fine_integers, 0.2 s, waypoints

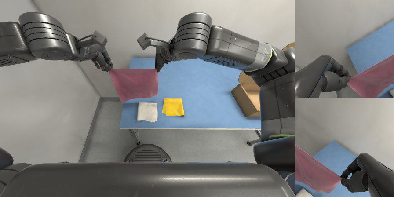R 431 -45 1086, 9 15 -99, 99 10 10, 0, tips 11 43 124, 17 50 125, 6 45 63, -10 43 56, -22 42 51. L 432 168 1088, 10 -15 -98, -100 1 -10, 0, tips 17 -51 122, 23 -57 127, 5 -41 122, -13 -47 122, -28 -49 110. Base. Head 0 54. Camera 83 -4 1375, 55 0 -83, 0 -100 0
43086,-4522,108634,-20672,-23021,-2628,0,1062,4333,12357,1718,5020,12525,639,4503,6264,-1008,4308,5583,-2193,4179,5107,43197,16808,108825,21713,-22015,2739,0,1709,-5067,12227,2331,-5651,12739,503,-4097,12172,-1289,-4676,12203,-2765,-4873,10955,0,0,0,-6,9482

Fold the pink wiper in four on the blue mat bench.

43082,-4040,108640,-20676,-23024,-2615,0,2105,8295,9934,2586,1047,9763,639,4453,6300,-1000,4268,5577,-2134,4106,5132,43155,17317,108732,21698,-21991,2770,0,2090,-8520,9905,1796,-2574,11276,571,-3594,11846,-1289,-4672,12204,-2757,-4870,10955,0,0,0,0,9462
